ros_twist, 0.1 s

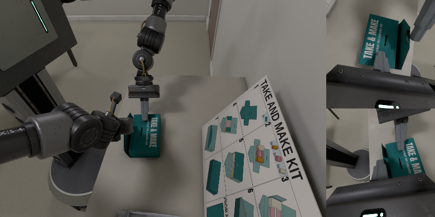R 434 -10 870, -29 59 -75, 90 43 -1, 0. L 475 72 833, 27 -61 -75, -91 -41 -1, 0. Camera 766 -303 1397, -33 58 -74, 90 44 -5

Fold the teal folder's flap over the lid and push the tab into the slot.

right_twist: {linear: {x: 0.082, y: 0.034, z: -0.004}, angular: {x: 0.00, y: 0.00, z: 0.00}}
right_gripper: {position: 0.000}
left_twist: {linear: {x: -0.006, y: 0.001, z: -0.001}, angular: {x: 0.00, y: 0.00, z: 0.00}}
left_gripper: {position: 0.000}
